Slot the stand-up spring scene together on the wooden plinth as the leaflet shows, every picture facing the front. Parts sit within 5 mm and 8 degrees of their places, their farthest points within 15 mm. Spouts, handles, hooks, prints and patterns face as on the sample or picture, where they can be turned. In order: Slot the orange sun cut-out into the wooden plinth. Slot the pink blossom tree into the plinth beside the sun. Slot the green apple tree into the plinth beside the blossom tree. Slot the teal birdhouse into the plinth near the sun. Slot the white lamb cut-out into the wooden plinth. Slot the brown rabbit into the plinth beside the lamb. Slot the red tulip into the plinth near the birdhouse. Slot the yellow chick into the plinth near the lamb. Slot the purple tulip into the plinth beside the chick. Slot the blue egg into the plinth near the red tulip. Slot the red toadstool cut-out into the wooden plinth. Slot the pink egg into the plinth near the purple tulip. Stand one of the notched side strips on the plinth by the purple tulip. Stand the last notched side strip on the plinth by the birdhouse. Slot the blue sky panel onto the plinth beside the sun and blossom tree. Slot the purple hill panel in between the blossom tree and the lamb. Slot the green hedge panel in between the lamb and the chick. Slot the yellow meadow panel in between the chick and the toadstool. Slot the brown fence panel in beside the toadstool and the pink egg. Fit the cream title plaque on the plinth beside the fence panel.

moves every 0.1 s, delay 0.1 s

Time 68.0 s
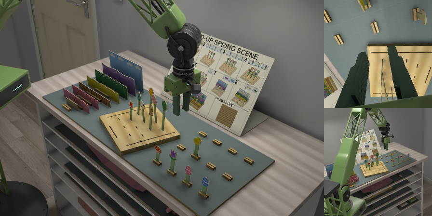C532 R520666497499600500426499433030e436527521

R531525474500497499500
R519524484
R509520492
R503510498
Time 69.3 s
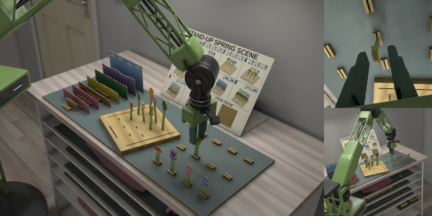C532 R529686489500600500427500431030e449545514

R499507500
hold
hold
R501499500500500500470
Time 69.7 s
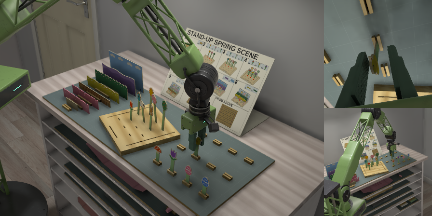C532 R529689489500600500427500431030e450546513

hold
R500500500
hold
hold
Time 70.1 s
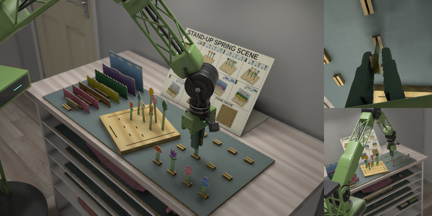C532 R529689489500600500427500431002e450546513

hold
hold
hold
hold
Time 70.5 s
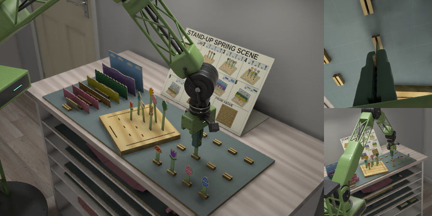C532 R529689489500600500427500431002e450546513

hold
R500490500
R499478501
R495464503
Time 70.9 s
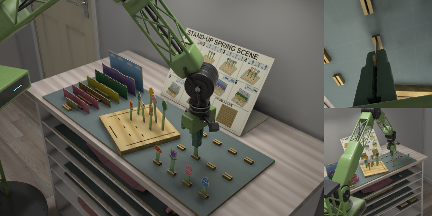C532 R529686489500600500427500431002e448543514

R491456506
R483453512500502500500
R475457517500504500500
R467465522500505500500
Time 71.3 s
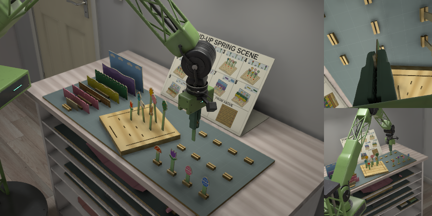C532 R524668493500600500426500433002e437528519

R462472526500507501500
R459479529500508501500
R457485530501509501500
R456490530501509501500
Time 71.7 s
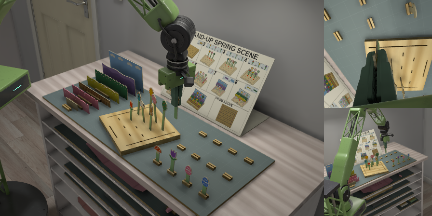C532 R510657503500600500420500440002e427517525

R456495530500509500500
R456504531500509500500
R458513529501508501500
R465526524501506501500
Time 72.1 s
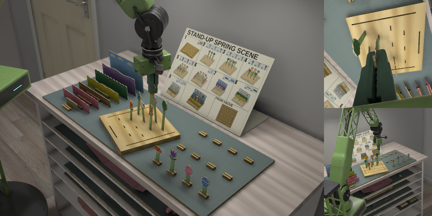C532 R489656518501600500412501452002e414505535

R472538519
R483546511
R493547505
R498538502
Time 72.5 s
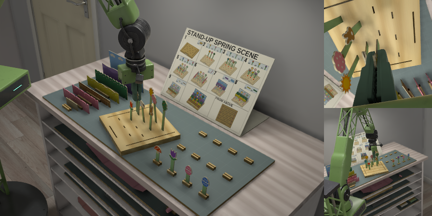C532 R479673525500600500410500456002e423512535

R499525501
R500511500
hold
hold
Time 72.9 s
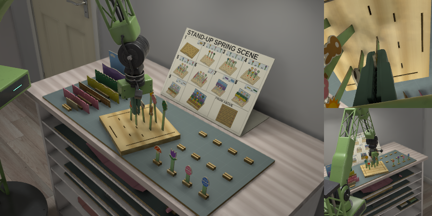C532 R478682526500600501410500456002e427516535

hold
hold
R500502500
R500505500
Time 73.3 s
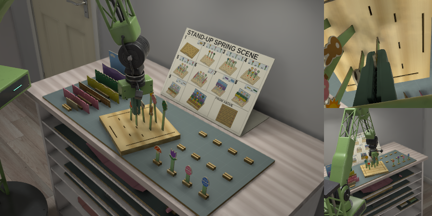C532 R478683526500600501410500456002e428516535

R500506500
R500505500
R500504500500501500500
R500505500
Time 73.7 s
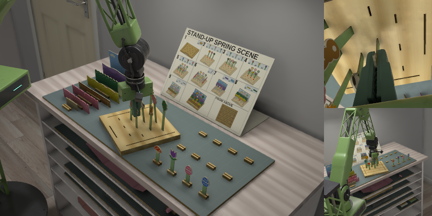C532 R478685526500600501410500456002e429517534

R499507500501500498500
R499507499502500495500
R499505499502500496500
hold
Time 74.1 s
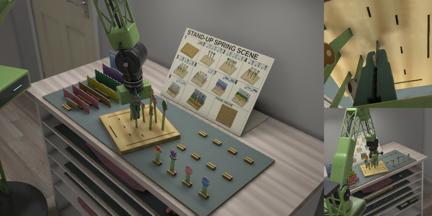C532 R478687526504600503410505456002e430518533

hold
R500501500500500500510
hold
hold
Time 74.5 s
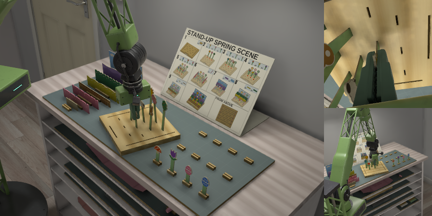C532 R478687526505600503410505456006e430518533

hold
hold
hold
R499491500
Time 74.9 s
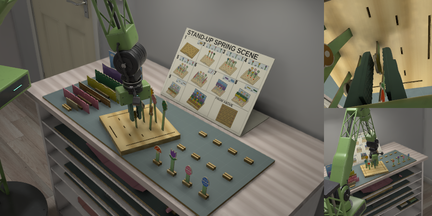C532 R478688526505600503410505456016e430518533

R499480499
R499468498
R502461494
R508463483500498501500
